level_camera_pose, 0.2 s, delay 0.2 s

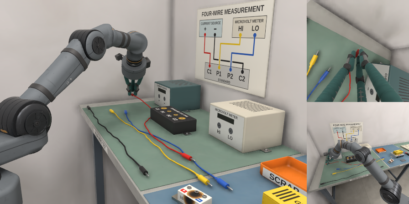R -95 262 1241, -9 77 64, -3 -64 77, 14. Base. Camera 333, 0 24 97, 100 0 0
R476566560491577564497436577014 B500500500

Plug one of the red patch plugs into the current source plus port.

R478565558510582557518442580000
